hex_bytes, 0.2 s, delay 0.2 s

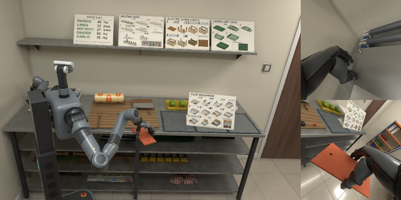R 6 931 1377, 0 100 -1, 87 1 50, 84, tips 17 -3 124, 28 97 125, 6 98 125, -17 98 121. L -1056 1029 2131, -6 100 4, 74 7 -67, 37, tips 20 -21 124, 26 -74 125, 6 -75 125, -13 -40 66. Base. Camera 1131, 2 43 90, 100 -6 0

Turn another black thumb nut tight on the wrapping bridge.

80080080080080080046880080080080080080080080080080080080077B76880B8008008008BF7F97F47FB8008008008008008008008008007FF800805
